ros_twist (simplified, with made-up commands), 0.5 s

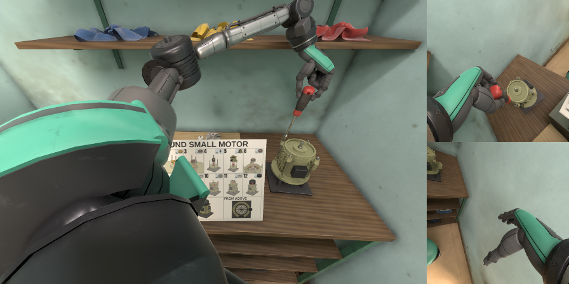R 258 -376 481, 0 0 -100, 99 14 0, 96, tips 15 -12 123, 21 106 124, 4 106 125, -13 107 122, -28 104 102. L 545 300 389, -4 4 -100, -60 80 6, 14, tips 12 -26 124, 15 -66 125, 7 -45 63, -10 -43 56, -22 -42 51. Base. Head 57 39. Camera 49 71 581, 42 65 -63, 84 -55 -1

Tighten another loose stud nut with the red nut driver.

right_twist: {linear: {x: 0.000, y: 0.000, z: 0.000}, angular: {x: 0.00, y: 0.00, z: 0.00}}
right_gripper: {position: 0.096}
right_thumb: {thumb_x: 0.000, thumb_y: 0.000, thumb_z: 0.000}
right_index: {index_x: 0.000, index_y: 0.000, index_z: 0.000}
right_middle: {middle_x: 0.000, middle_y: 0.000, middle_z: 0.000}
right_ring: {ring_x: 0.000, ring_y: 0.000, ring_z: 0.000}
right_little: {little_x: 0.000, little_y: 0.000, little_z: 0.000}
left_twist: {linear: {x: -0.006, y: -0.001, z: 0.010}, angular: {x: -0.10, y: -0.15, z: 1.00}}
left_gripper: {position: 0.000}
left_thumb: {thumb_x: 0.000, thumb_y: 0.000, thumb_z: 0.000}
left_index: {index_x: 0.000, index_y: 0.000, index_z: 0.000}
left_middle: {middle_x: 0.000, middle_y: 0.000, middle_z: 0.000}
left_ring: {ring_x: 0.000, ring_y: 0.000, ring_z: 0.000}
left_little: {little_x: 0.000, little_y: 0.000, little_z: 0.000}
cmd_vel: {linear: {x: 0.000, y: 0.000}, angular: {z: 0.000}}
head: {pan: 0.00, tilt: 0.00}
